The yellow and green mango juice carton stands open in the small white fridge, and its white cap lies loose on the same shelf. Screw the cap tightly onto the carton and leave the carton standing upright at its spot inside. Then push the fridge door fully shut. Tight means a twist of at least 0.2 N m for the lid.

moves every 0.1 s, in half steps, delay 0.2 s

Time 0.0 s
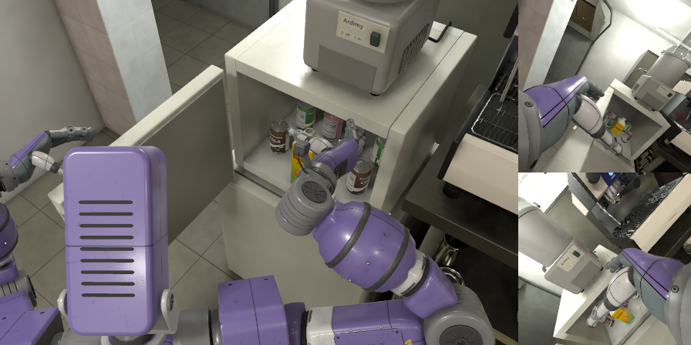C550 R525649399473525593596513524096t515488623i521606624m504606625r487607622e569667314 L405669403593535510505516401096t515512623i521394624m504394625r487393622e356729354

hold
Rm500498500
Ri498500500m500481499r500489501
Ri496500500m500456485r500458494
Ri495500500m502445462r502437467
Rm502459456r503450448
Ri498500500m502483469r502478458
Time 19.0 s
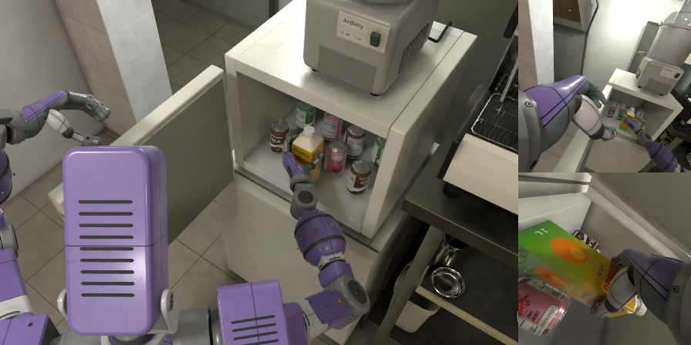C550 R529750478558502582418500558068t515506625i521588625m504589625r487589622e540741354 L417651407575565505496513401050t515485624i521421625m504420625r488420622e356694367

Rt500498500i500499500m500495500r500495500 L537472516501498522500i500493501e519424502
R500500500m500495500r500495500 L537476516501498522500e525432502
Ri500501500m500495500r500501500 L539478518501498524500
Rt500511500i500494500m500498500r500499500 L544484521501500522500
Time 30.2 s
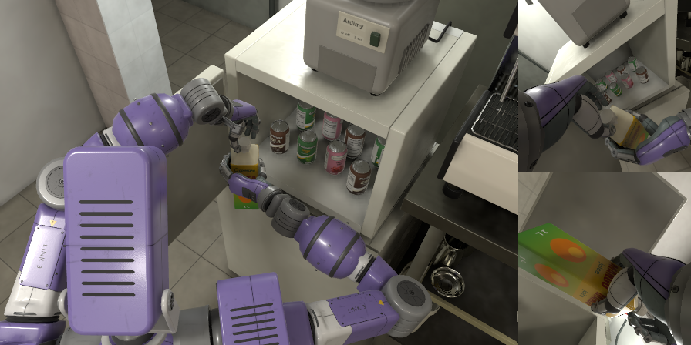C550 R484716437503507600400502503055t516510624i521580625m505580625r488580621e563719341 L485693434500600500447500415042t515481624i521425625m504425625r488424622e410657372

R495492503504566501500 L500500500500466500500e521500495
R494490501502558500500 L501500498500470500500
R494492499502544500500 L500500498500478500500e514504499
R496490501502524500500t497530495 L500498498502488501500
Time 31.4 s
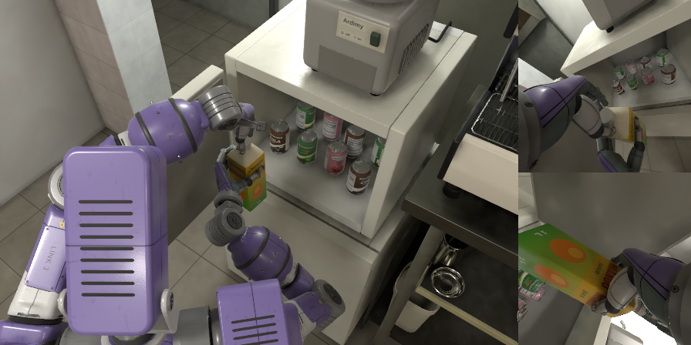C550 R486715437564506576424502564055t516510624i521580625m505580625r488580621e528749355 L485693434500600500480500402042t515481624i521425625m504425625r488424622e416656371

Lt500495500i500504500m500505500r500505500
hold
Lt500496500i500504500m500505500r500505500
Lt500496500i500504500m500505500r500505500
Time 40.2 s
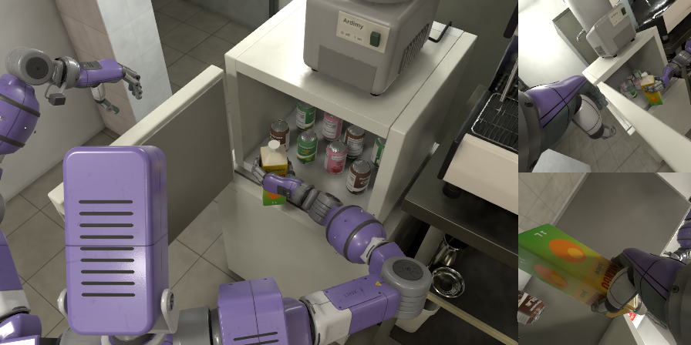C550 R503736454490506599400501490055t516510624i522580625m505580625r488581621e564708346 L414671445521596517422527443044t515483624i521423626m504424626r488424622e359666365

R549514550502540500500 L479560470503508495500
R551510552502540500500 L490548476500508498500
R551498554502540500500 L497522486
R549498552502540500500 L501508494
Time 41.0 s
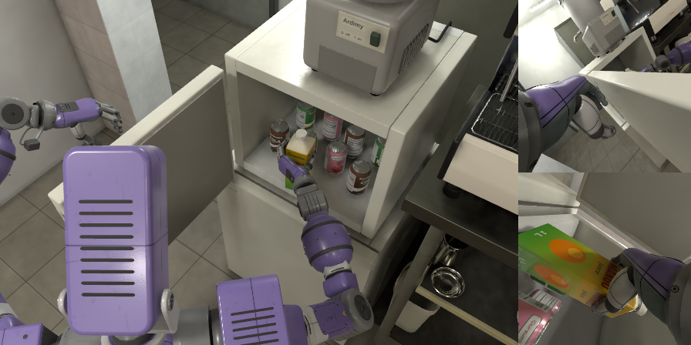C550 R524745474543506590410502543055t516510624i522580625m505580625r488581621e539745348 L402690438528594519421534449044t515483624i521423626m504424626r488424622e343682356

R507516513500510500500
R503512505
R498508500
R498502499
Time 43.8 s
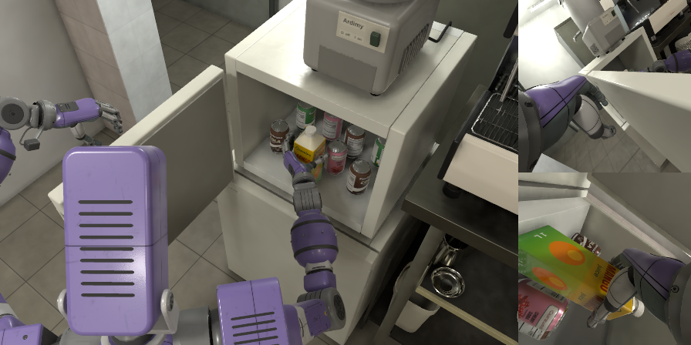C550 R529749479554506584416501555096t515487623i521606624m504606625r487607622e529750352 L402690438528594519421534449044t515483624i521423626m504424626r488424622e343682356

hold
hold
hold
hold
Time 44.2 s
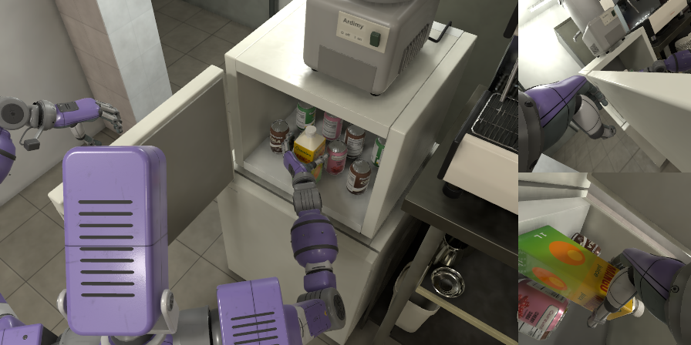C550 R529749479554506584416501555096t515487623i521606624m504606625r487607622e529750352 L402690438528594519421534449044t515483624i521423626m504424626r488424622e343682356

hold
R491500488
R479498472
R466496452
R463492437
R470496415499500502500
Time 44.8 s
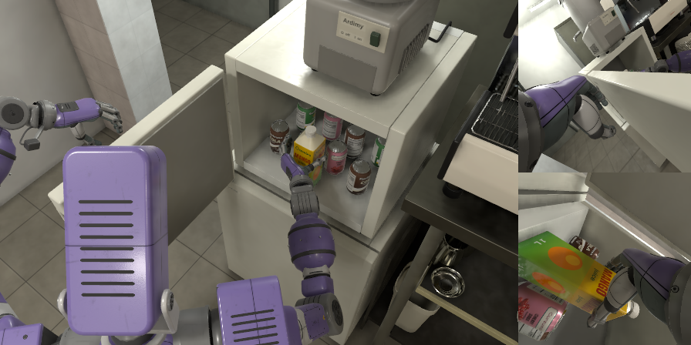C550 R527749475554506584416501554096t515487623i521606624m504606625r487607622e527752350 L402690438528594519421534449044t515483624i521423626m504424626r488424622e343682356

R485500399497500503500 L501500498
R507508390495500503500e511520397 L512500491500498498500
R527514387493500506500 L527500482501496498500
R547516393489502507500 L542500470501494498500
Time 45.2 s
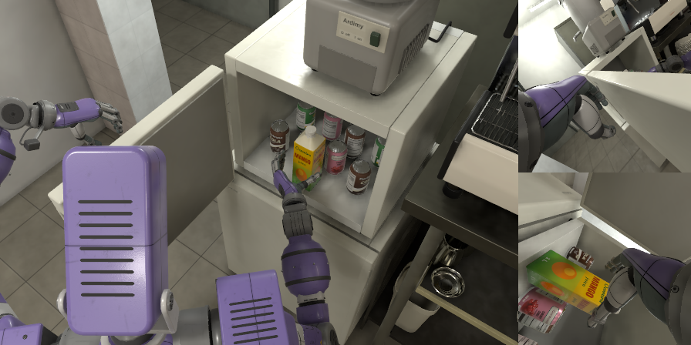C550 R522749457554508584416501554096t515487623i521606624m504606625r487607622e525759335 L403690438528594519421534449044t515483624i521423626m504424626r488424622e343682356

R561514400487506505500 L555500463
R571514408485508506500 L570500457500494500500
R578516410483510506500e541462411 L585502452500494500500
R585514413485510506500e538456415 L596500453502492500500
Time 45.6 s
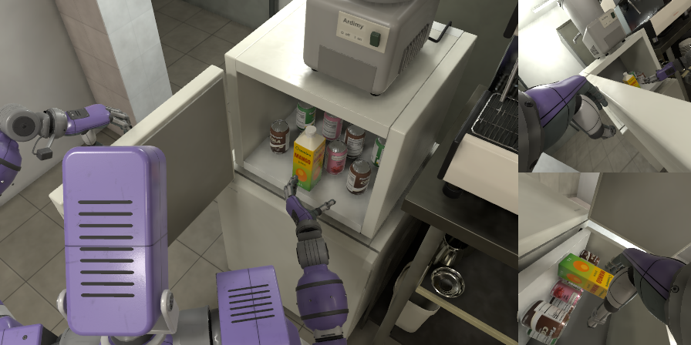C550 R532752435555517582417502556096t515487623i521606624m504606625r487607622e533757314 L411690432529594520423535446044t515483624i520425625m504424626r488424622e341682354

R583514415485512506500 L595500460501492498500
R582514418487512505500 L595500468501492498500e528472522
R582512418486514503500 L595500474501494498500e535468527
R581510416488514501500 L596500482501494498500
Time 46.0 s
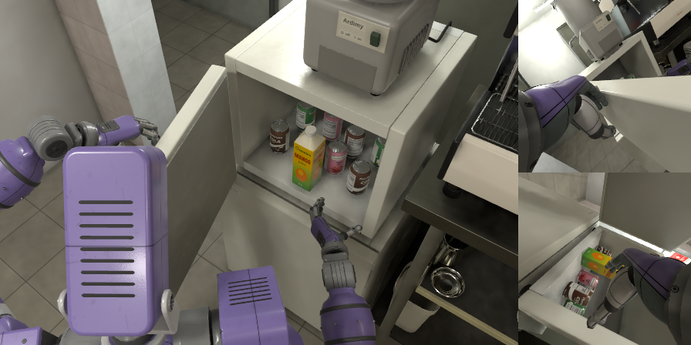C550 R549755417560528575421505561096t515487623i521606624m504606625r487607622e541748296 L430691423528593523427536442044t515483624i521424626m504424626r488424622e342678355

R580510412488516501500 L599500485501492498500
R578508412490516500500 L599498494501492498500
R574508413491516498500 L597500500501492498500
R566506423493516497500e488458447 L596500507501492498500e577480540
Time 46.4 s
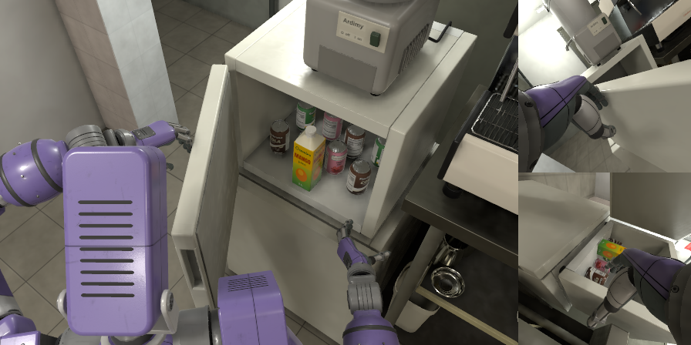C550 R565758400566535566427510568096t515487623i521606624m504606625r487607622e546736281 L450690420528593525430538439044t515483624i521424625m504424626r488424622e351672362

R553504436493514497500 L595500511501492498500e582480536
R540502452495512497500 L595500519501492498500e588484533
R529502465495508497500 L594502525502492500500
R516500482 L590498533502492500500
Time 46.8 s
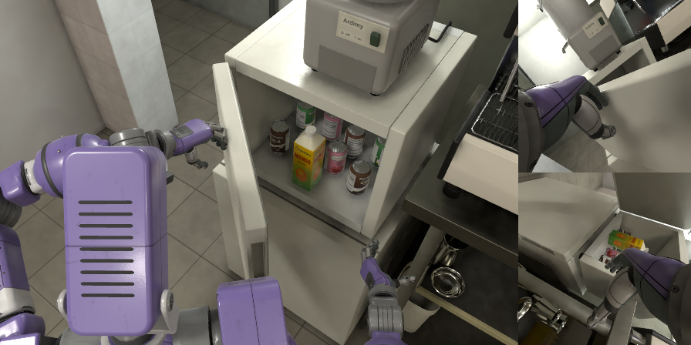C550 R578759385573537557434515574096t515487623i521606624m504606625r487607622e545725270 L470690422528592527434539435044t515483624i521424625m504424626r488424622e367668370

R507502494500502500500 L584500536501492498500i501499500
R500500500 L576500538503492497500
L571500541503492497500e586500509
L563500541e577498503
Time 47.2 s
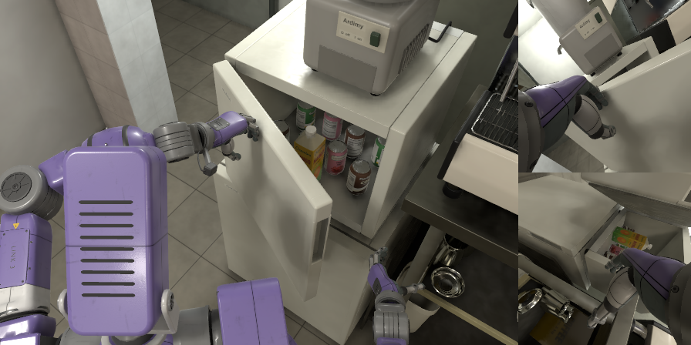C550 R582759381575537555437516576096t515487623i521606624m504606625r487607622e544723267 L488690429527592529438540432044t515483624i521424625m504424625r488424622e386667376

L557500540502494500500i499500500m500499500
L546502539502494500500
L539498534504494499500
L532500532
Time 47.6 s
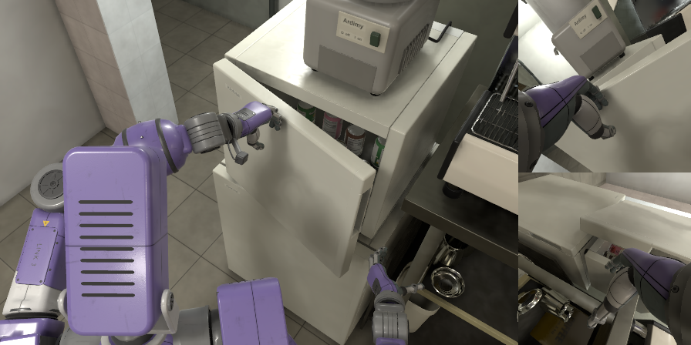C550 R581759381575537555437516576096t515487623i521606624m504606625r487607622e544723267 L500691437526591531442541430044t515483624i521424625m504424625r488424622e402667377

L529500528501496498500
L522500524
L517500521
L514500517502498500500
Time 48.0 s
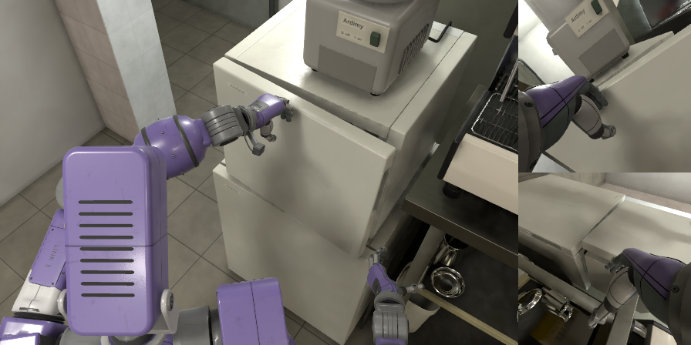C550 R581759381575537555437516576096t515487623i521606624m504606625r487607622e544723267 L507690444526591533444542428044t515483624i521424625m504424625r488424622e414669376

L511500512
L506500507
hold
hold
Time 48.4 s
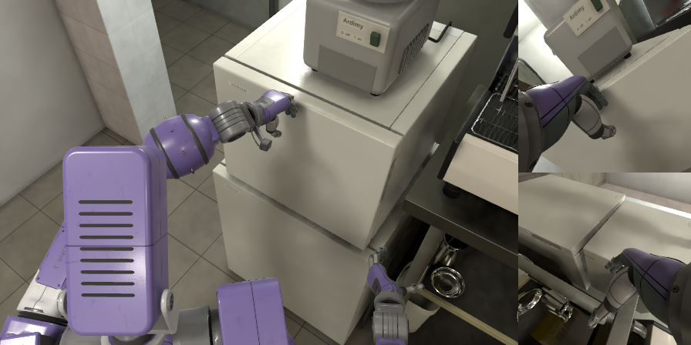C550 R581759381575537555437516576096t515487623i521606624m504606625r487607622e544723267 L510691447526591534445542428044t515483624i521424625m504424625r488424622e420670375

hold
hold
hold
L500500502
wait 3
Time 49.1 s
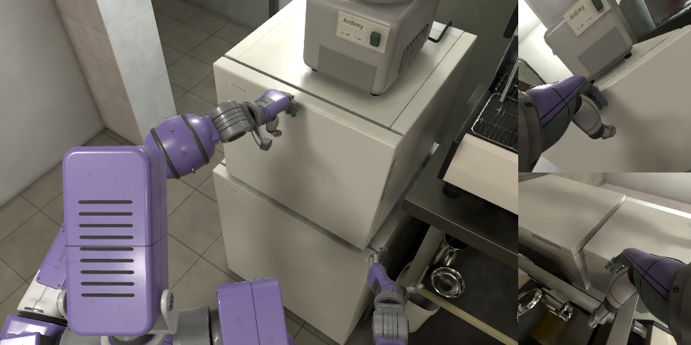C550 R581759381575537555437516576096t515487623i521606624m504606625r487607622e544723267 L510691447526590534445543428044t515483624i521424625m504424625r488424622e420671375

L489500486t500505500i500495500m500494500r500494500
L476500469t500509500i500491500m500491500r500490500
L460500452
L451500437e415476507
L445500429
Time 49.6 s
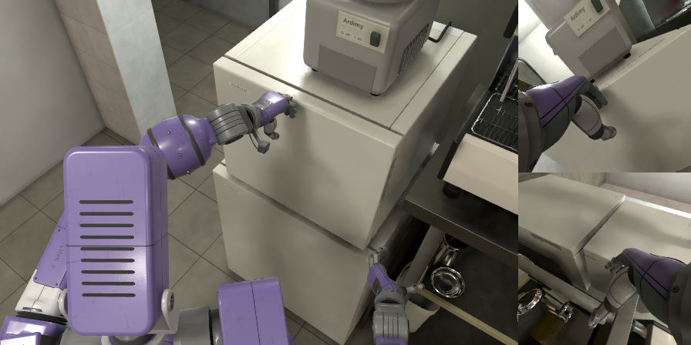C550 R581759381575537555437516576096t515487623i521606624m504606625r487607622e544723267 L508691444526590534445543428053t515487624i521419626m504419626r487418622e415670376

L447500430
L455502440
L470500458
L484500477
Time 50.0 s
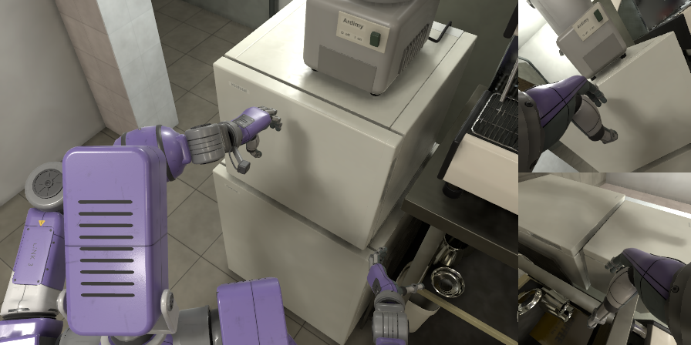C550 R581759381575537555437516576096t515487623i521606624m504606625r487607622e544723267 L497691431526590535445543428062t515492624i521415625m504415625r487414622e398666377

hold
hold
hold
hold
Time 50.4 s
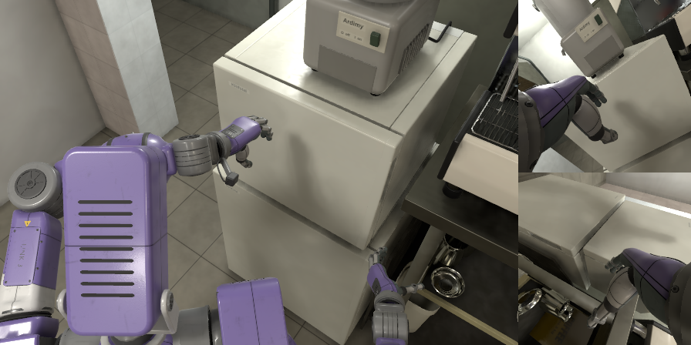C550 R581759381575537555437516576096t515487623i521606624m504606625r487607622e544723267 L493691425526590534445543428062t515492624i521415625m504415625r487414622e393665376

hold
hold
hold
hold
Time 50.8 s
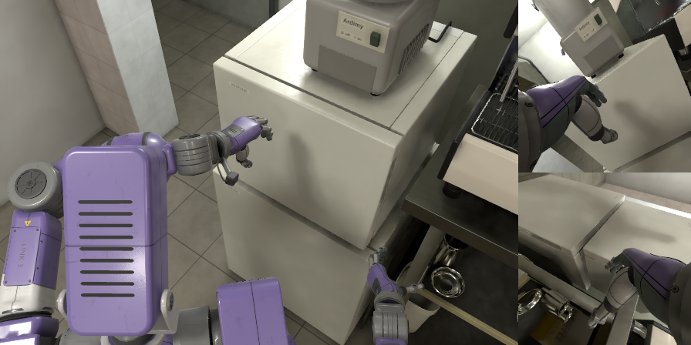C550 R581759381575537555437516576096t515487623i521606624m504606625r487607622e544723267 L493691425526590534445543428062t515492624i521415625m504415625r487414622e393665376

hold
hold
hold
hold
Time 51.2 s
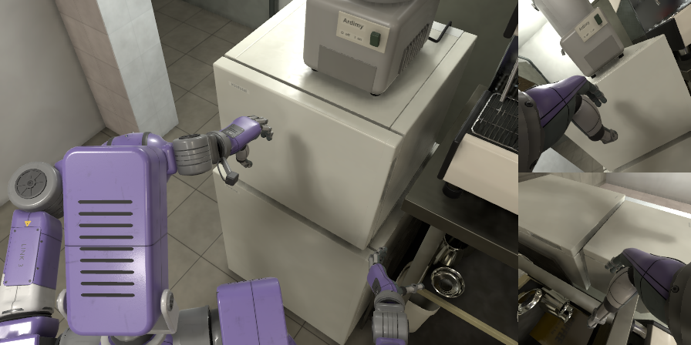C550 R581759381575537555437516576096t515487623i521606624m504606625r487607622e544723267 L493691425526590534445543428062t515492624i521415625m504415625r487414622e393665376

done
